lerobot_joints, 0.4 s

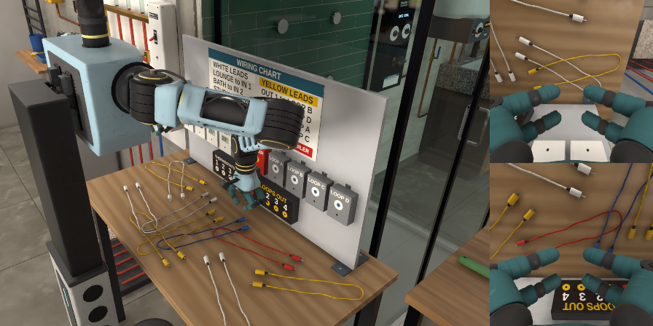R joints 83 54 -123 118 64 -59 -17, 356 -209 168, 2 -1 -100, -1 100 -1, 24, tips 19 -20 110, 19 20 109, -19 20 109, -19 -20 109. L joints 51 83 -80 121 68 -66 -48, 360 341 213, 4 0 -100, 0 100 0, 24, tips 19 20 109, 19 -20 109, -19 -20 109, -19 20 109. Torso joints 923. Base. Camera -283 -987 884, 55 68 -49, 78 -63 1
{"right_j1.pos": 83.2, "right_j2.pos": 53.9, "right_j3.pos": -122.8, "right_j4.pos": 118.5, "right_j5.pos": 64.1, "right_j6.pos": -59.4, "right_j7.pos": -17.2, "right_grip.pos": 22, "right_thumb_x.pos": 18.6, "right_thumb_y.pos": -20.2, "right_thumb_z.pos": 109.6, "right_index_x.pos": 18.6, "right_index_y.pos": 20.2, "right_index_z.pos": 109.2, "right_middle_x.pos": -18.6, "right_middle_y.pos": 20.2, "right_middle_z.pos": 109.2, "right_ring_x.pos": -18.6, "right_ring_y.pos": -20.2, "right_ring_z.pos": 109.2, "left_j1.pos": 51.1, "left_j2.pos": 83.0, "left_j3.pos": -80.1, "left_j4.pos": 121.0, "left_j5.pos": 68.5, "left_j6.pos": -66.2, "left_j7.pos": -47.9, "left_grip.pos": 21, "left_thumb_x.pos": 18.6, "left_thumb_y.pos": 20.1, "left_thumb_z.pos": 108.8, "left_index_x.pos": 18.6, "left_index_y.pos": -19.7, "left_index_z.pos": 109.3, "left_middle_x.pos": -18.6, "left_middle_y.pos": -19.7, "left_middle_z.pos": 109.3, "left_ring_x.pos": -18.6, "left_ring_y.pos": 20.1, "left_ring_z.pos": 108.9, "t1.pos": 922.6, "forward.pos": 0.0, "left.pos": 0.0, "turn_left.pos": 0.0}

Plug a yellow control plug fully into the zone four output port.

{"right_j1.pos": 72.8, "right_j2.pos": 26.6, "right_j3.pos": -117.3, "right_j4.pos": 103.0, "right_j5.pos": 64.2, "right_j6.pos": -61.2, "right_j7.pos": -3.7, "right_grip.pos": 22, "right_thumb_x.pos": 18.6, "right_thumb_y.pos": -20.3, "right_thumb_z.pos": 109.6, "right_index_x.pos": 18.6, "right_index_y.pos": 20.4, "right_index_z.pos": 109.3, "right_middle_x.pos": -18.6, "right_middle_y.pos": 20.4, "right_middle_z.pos": 109.3, "right_ring_x.pos": -18.6, "right_ring_y.pos": -20.4, "right_ring_z.pos": 109.3, "left_j1.pos": 51.0, "left_j2.pos": 83.1, "left_j3.pos": -80.1, "left_j4.pos": 121.0, "left_j5.pos": 68.5, "left_j6.pos": -66.1, "left_j7.pos": -48.0, "left_grip.pos": 21, "left_thumb_x.pos": 18.6, "left_thumb_y.pos": 19.6, "left_thumb_z.pos": 108.8, "left_index_x.pos": 18.6, "left_index_y.pos": -20.0, "left_index_z.pos": 109.4, "left_middle_x.pos": -18.6, "left_middle_y.pos": -20.0, "left_middle_z.pos": 109.4, "left_ring_x.pos": -18.6, "left_ring_y.pos": 20.3, "left_ring_z.pos": 108.4, "t1.pos": 922.7, "forward.pos": -0.2, "left.pos": 0.1, "turn_left.pos": 0.0}
